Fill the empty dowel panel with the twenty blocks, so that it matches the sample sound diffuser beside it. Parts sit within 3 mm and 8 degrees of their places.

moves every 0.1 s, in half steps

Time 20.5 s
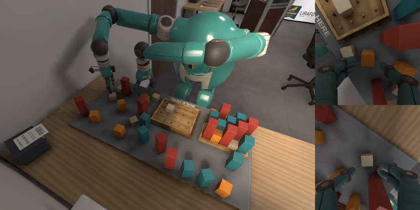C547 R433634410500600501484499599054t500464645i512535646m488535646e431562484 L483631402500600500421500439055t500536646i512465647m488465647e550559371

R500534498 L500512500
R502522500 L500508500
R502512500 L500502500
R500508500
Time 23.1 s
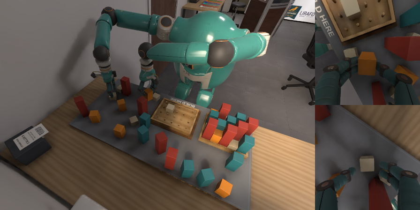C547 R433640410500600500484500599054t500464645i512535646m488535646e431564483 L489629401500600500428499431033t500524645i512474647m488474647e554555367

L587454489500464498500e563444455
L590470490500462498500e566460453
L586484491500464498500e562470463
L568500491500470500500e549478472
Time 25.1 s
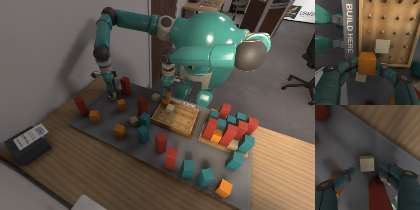C547 R433640410500600500484500599054t500464645i512535646m488535646e431564483 L513634398502600502457503410033t500524645i512474647m488475647e570551355

L500516500
L500516500
L500514500
L500510500
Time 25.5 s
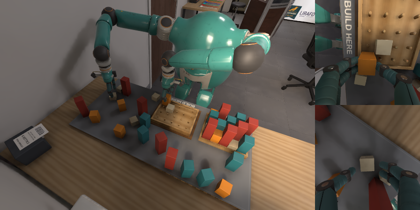C547 R433640410500600500484500599054t500464645i512535646m488535646e431564483 L513637398502600502457503410033t500524645i512474647m488474647e569553354

L500506500
hold
hold
hold
L500500500
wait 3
L500502500t500489497i500509498m500509498
L500504500t500498500i500502500m500502500
Lt500501500i500499500m500499500
L500500500t500502500i500498500m500498500
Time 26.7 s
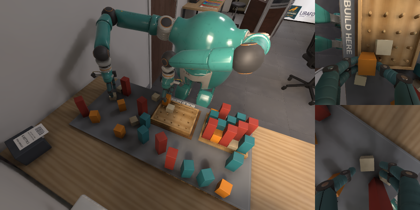C547 R433640410500600500484500599054t500464645i512535646m488535646e431564483 L513637398502600502457503410036t500526646i512473647m488473647e569553354

L500488500t500503500i500497500m500497500
L498472502t500507500i500494500m500494500
L492458508500504500500t500510500i500492500m500492500
L480456516500506500500
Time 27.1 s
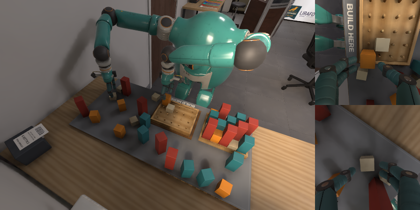C547 R433640410500600500484500599054t500464645i512535646m488535646e431564483 L512631399502600502456503410051t500534646i512466647m488467647e569551355

L460474532498510502500
L444496547498514502500m500499500
L442522548498514502500
L450540542500514502500
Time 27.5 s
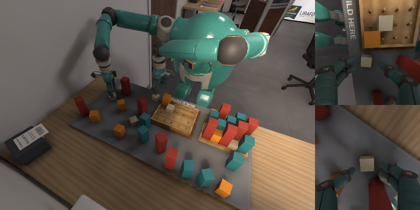C547 R433640410500600500484500599054t500464645i512535646m488535646e431564483 L501632408501600500447501415055t500537646i512464647m488465647e559551363

L470546526500508502500
L485540511500504502500
L495528503
L500518500500500502500
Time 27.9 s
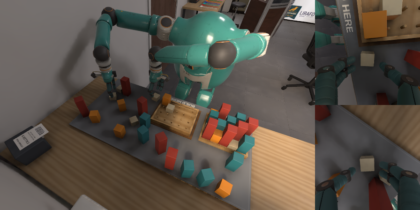C547 R433640410500600500484500599054t500464645i512535646m488535646e431564483 L498639411500600500445500417055t500537646i512464647m488465647e554557367

L500510498
L500508500
hold
hold
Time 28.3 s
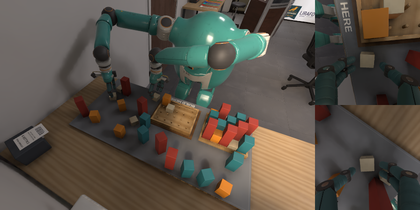C547 R433640410500600500484500599054t500464645i512535646m488535646e431564483 L498641411500600500445500417055t500537646i512464647m488465647e554558367

hold
L502516500t500495500i500505500m500505500
L502532502
L500534502t500495500i500506500m500505500
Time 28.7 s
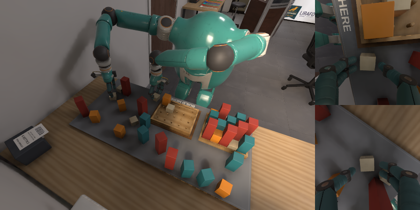C547 R433640410500600500484500599054t500464645i512535646m488535646e431564483 L498645411500600500445500417048t500533646i512468647m488468647e553560367

L500522500t500494500i500506500m500506500
L500510500t500494500i500506500m500506500
Lt500494500i500506500m500506500
Lt500494500i500506500m500506500
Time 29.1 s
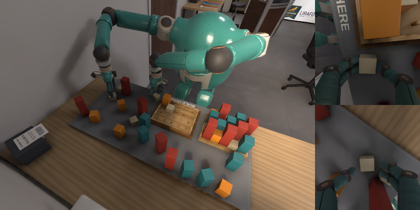C547 R433640410500600500484500599054t500464645i512535646m488535646e431564483 L498647411500600500445500417035t500527646i512474647m488474647e553562367

Lt500499499i500502499m500501499
Lt500492497i500506498m500506498
Lt500486495i500510497m500510497
L500498500t500481494i500514496m500514496
L500494500
